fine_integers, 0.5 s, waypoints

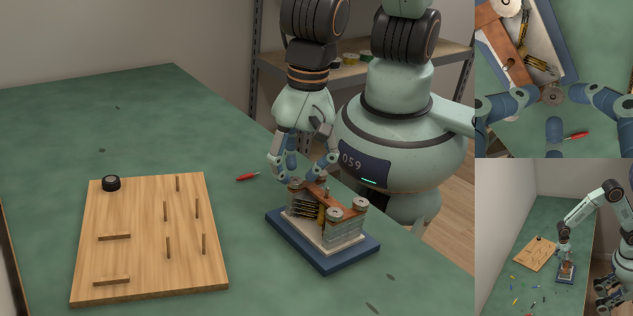R 403 85 114, 0 1 -100, 45 -90 0, 32, tips 0 -24 146, 21 12 147, -21 12 146. Base. Camera 890 457 497, -59 -62 -52, -74 67 3
40329,8537,11376,-30537,-7179,-82,3206,0,-2367,14618,2115,1208,14660,-2057,1248,14647,0,0,0

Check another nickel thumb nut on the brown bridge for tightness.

40321,8625,9882,-30592,-7192,37,3208,0,-2336,14584,2164,1223,14654,-2024,1286,14639,-7,19,0
